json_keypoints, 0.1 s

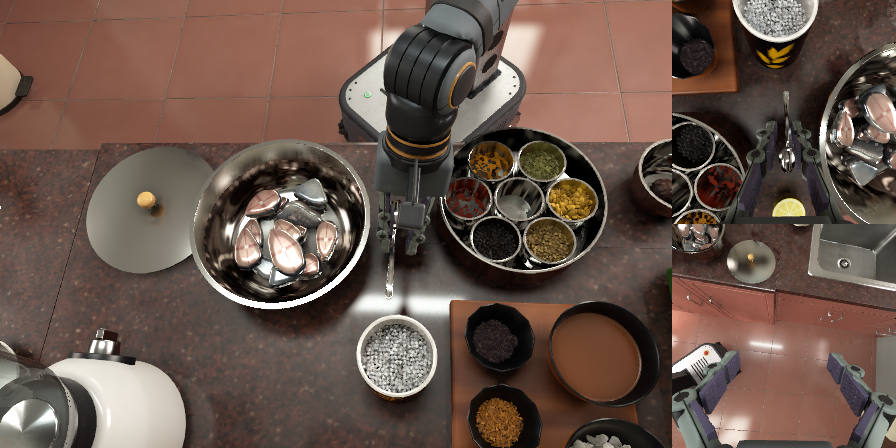R 628 -228 322, 35 32 -88, 78 -62 8, 106. L 564 447 59, 31 17 -93, 67 -74 9, 18. Camera 722 603 634, -18 -36 -92, -75 65 -11
{"right": {"points": [586.5, -266.7, 427.4, 579.4, -188.6, 316.9, 677.4, -267.0, 326.9]}, "left": {"points": [526.7, 426.2, 171.2, 577.2, 432.5, 60.8, 551.6, 461.0, 57.4]}}

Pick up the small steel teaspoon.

{"right": {"points": [586.6, -266.5, 427.3, 579.5, -188.3, 316.8, 677.6, -266.8, 326.9]}, "left": {"points": [533.0, 429.2, 161.8, 583.5, 435.5, 51.4, 557.8, 464.0, 48.1]}}
